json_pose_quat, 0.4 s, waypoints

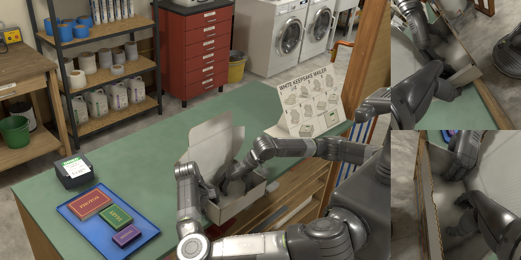R 486 2 880, -2 -7 -100, 65 76 -7, 66, tips 15 6 124, 21 85 125, 4 88 125, -13 89 122, -28 90 109. L 491 155 880, 0 12 -99, 1 99 12, 24, tips 16 -32 123, 21 -71 125, 4 -72 125, -13 -72 121, -27 -69 109. Base. Camera -195 867 1869, 61 -58 -54, -68 -73 1
{"right": {"position": [0.486, 0.002, 0.880], "rotation": [0.004, 0.345, 0.938, -0.037], "gripper": 0.066, "thumb": [0.015, 0.006, 0.124], "index": [0.021, 0.085, 0.125], "middle": [0.004, 0.088, 0.125], "ring": [-0.013, 0.089, 0.122], "little": [-0.028, 0.090, 0.109]}, "left": {"position": [0.491, 0.155, 0.880], "rotation": [0.001, 0.006, 0.998, 0.061], "gripper": 0.024, "thumb": [0.016, -0.032, 0.123], "index": [0.021, -0.071, 0.125], "middle": [0.004, -0.072, 0.125], "ring": [-0.013, -0.072, 0.121], "little": [-0.027, -0.069, 0.109]}, "base": [0.000, 0.000, 0.000]}

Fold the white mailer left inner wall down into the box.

{"right": {"position": [0.483, -0.002, 0.869], "rotation": [0.000, 0.346, 0.936, -0.055], "index": [0.021, 0.086, 0.127], "middle": [0.004, 0.088, 0.126], "ring": [-0.013, 0.089, 0.121]}, "left": {"position": [0.491, 0.153, 0.875], "rotation": [0.001, 0.007, 0.998, 0.061], "gripper": 0.009, "thumb": [0.017, -0.046, 0.118], "index": [0.021, -0.061, 0.123], "middle": [0.004, -0.066, 0.124], "ring": [-0.013, -0.066, 0.121], "little": [-0.027, -0.068, 0.109]}, "base": [0.000, 0.000, -0.001]}
